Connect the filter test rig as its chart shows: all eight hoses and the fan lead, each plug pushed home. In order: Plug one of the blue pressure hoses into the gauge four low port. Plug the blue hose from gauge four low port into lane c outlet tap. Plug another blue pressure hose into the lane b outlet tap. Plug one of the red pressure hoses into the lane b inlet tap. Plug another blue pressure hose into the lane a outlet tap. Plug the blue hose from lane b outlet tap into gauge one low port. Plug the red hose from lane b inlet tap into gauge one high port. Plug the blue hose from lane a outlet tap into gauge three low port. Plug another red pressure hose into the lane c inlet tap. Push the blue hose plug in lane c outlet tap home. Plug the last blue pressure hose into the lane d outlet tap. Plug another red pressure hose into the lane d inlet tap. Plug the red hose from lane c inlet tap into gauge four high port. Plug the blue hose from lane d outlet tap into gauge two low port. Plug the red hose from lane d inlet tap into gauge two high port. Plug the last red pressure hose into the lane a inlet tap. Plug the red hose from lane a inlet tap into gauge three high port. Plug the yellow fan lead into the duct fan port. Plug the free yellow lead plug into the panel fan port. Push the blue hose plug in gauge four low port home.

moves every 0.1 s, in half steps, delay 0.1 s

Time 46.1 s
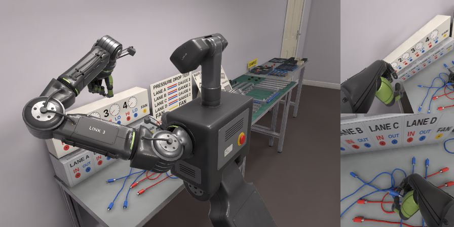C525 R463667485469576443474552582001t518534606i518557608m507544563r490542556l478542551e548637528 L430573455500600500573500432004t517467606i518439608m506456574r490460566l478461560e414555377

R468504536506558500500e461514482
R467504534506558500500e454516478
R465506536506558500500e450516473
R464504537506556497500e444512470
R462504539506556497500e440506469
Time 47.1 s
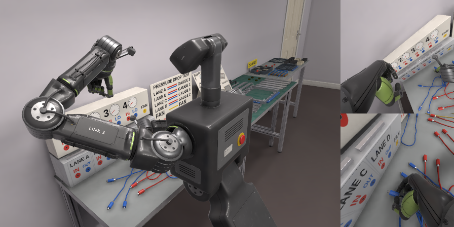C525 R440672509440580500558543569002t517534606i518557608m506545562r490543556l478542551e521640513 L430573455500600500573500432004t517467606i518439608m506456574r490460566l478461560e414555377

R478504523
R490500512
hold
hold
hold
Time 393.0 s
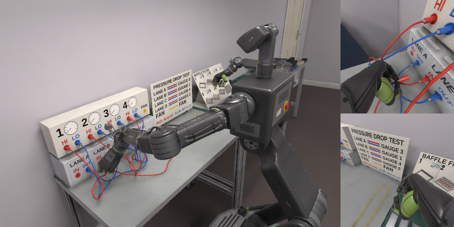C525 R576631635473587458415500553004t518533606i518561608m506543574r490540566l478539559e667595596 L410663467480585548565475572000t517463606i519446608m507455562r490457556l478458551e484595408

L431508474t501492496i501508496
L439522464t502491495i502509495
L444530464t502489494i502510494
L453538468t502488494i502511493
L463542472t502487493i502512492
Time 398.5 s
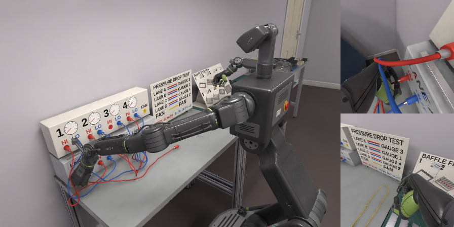C525 R576631635473587458416500554004t518533606i518561608m506543574r490540566l478539559e667595596 L384673459487582556562462569000t516462606i519446608m507455562r490457556l478458551e477604428

Lt502489494i502511493m500500501r500500501l500500501
Lt502497498i501503497m500501505r500501504l501502502
Lt501505500i499494499m500503508r500502508l501503504
Lt501509502i499490500m499501507r500501505l501502507
L503498497t500510502i498490500m499500506l500501506
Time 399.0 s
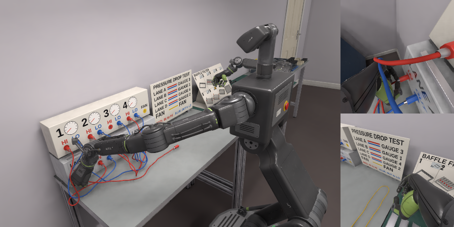C525 R576630635473587458415500553004t518533606i518561608m506543574r490540566l478539559e667595596 L384673460487582556562462569002t518466606i519441607m507457570r490459562l479461555e477604428

Lt500505500i499495500m500499505r500500502
Ll500500502
Lr500500502
L507490499r500500502
L516478499499500501500e505474473
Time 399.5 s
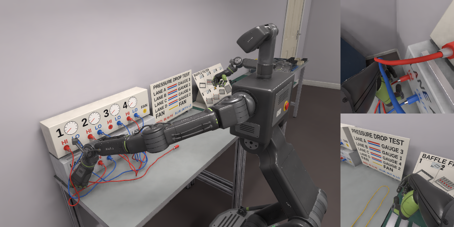C525 R576631635473587458415500553004t518533606i518561608m506543574r490540566l478539559e667595596 L384672459487582556562462569010t518471607i518435608m507456574r490459565l478461560e477604426

L530466502497500503500r500501501e510466455
L546460511496500504500r500501501
L557462520494500505500
L561470527493500507500
L563478529493502507500t500499500i500501500
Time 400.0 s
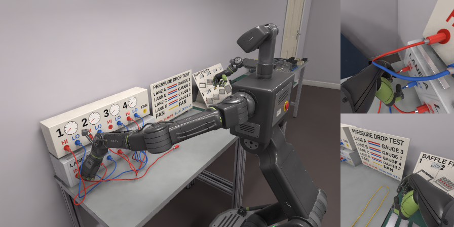C525 R576630635473587458415500553004t518533606i518561608m506543574r490540566l478539559e667595596 L397664463483584552564469571010t518471606i518435608m507456574r490460566l479461560e481596413

L567484527493502507500t500495498i501505498m500500498r500500498l500500499
L565488516t500498499i500502499m499500500r500499500l501500500
L562492499499502501500t500494498i501505498m500500498r500499498l500500498
L551494487t500501500i500501500m500500501r500500501l500500501
L537496487499502499500t500496499i500505499m500500498r500500499l500500499
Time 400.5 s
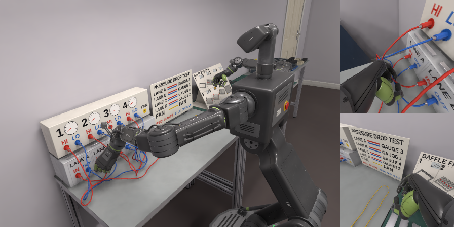C525 R576630635473586458415500553004t518533606i518561608m506543574r490540566l478539559e667595596 L413661466480585549565474571002t518466605i518440606m506456573r490459565l479461559e486594404

L520498492t500501501i500500501m500500501r500500501l500500501
L507498496500502500500t501496499i501504499m500500499r500500498l500500499
Lt500502502i500497502m500500502r500500501l500500501
hold
Lt499503501
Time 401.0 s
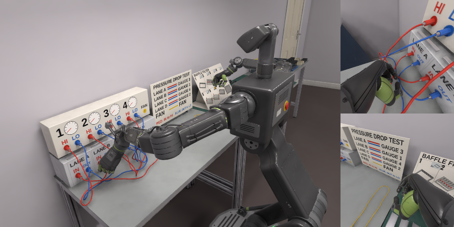C525 R576631635473587458415500553004t518533606i518561608m506543574r490540566l478539559e667595596 L415661465481585549566474570002t518466606i519440607m506457574r490460565l478461559e487594402

Li499499500
hold
hold
L523492484500502500500
L549484467499506501500
L573470464496516504500
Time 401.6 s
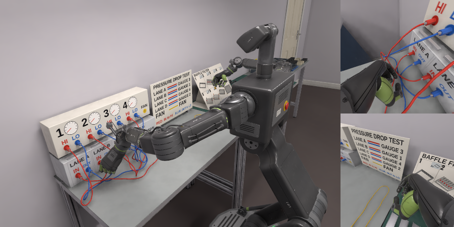C525 R576631635473587458415500553004t518533606i518561608m506543574r490540566l478539559e667595596 L420660462482585549568475569004t517467606i518439608m506457574r490460566l478461560e491593397

L590456473494528505500
L596450500496534507500
L592454531496538507500
L585462560494538505500
L578468577494536505500
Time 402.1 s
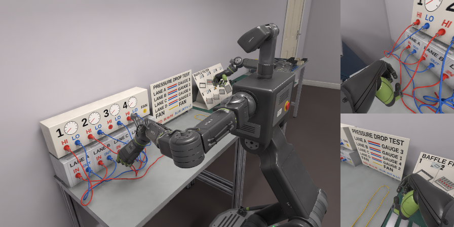C525 R577630635473587458415500553004t518533606i518561608m506543574r490540566l478539559e667595596 L445648466491587548587483546004t517467606i518439608m506457574r490460566l478461560e502590386

L571476587496538504500
L565480592496540504500
L560486595498540504500
L554490595498542504500
Re501500501 L557498592500544506500e457504554
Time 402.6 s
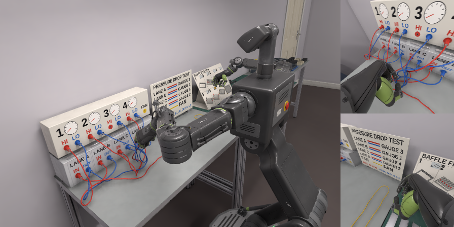C525 R576631635473587458415500553004t518533606i518561608m506543574r490540566l478539559e667595596 L463644491505589546599489512004t517467606i518439608m506457574r490460566l478461560e492592396

L558508588503546506500e462502553
L563518581503546506500
L569530573501546507500
L570540563501546507500
L568552554503548506500
